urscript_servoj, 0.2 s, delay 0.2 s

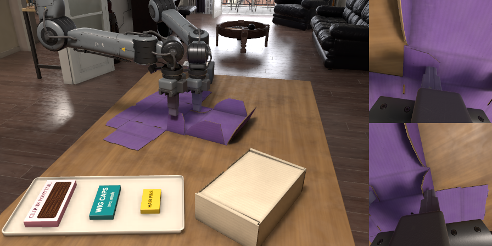R joints -3 2 -18 92 -19 -88 37, 382 -114 78, 0 0 -100, -1 -100 0, 0. L joints 8 5 -32 74 -36 -76 66, 383 58 23, 0 0 -100, -1 -100 0, 0. Torso joints 646. Base. Camera 902 -965 552, -43 77 -46, 87 49 -1
servoj([-0.0589, 0.0320, -0.3130, 1.6047, -0.3240, -1.5329, 0.6455]) # right
rq_move(255) # right
servoj([0.1361, 0.0832, -0.5539, 1.2965, -0.6242, -1.3204, 1.1461]) # left
rq_move(255) # left
set_torso([0.646])
set_base([0.000, 0.000, 0.0000])

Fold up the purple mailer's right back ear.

servoj([0.0107, 0.0345, -0.4623, 1.4534, -0.2538, -1.4399, 0.7210]) # right
servoj([0.1392, 0.0900, -0.5720, 1.2770, -0.6098, -1.3047, 1.1467]) # left
set_base([0.000, 0.000, -0.0002])
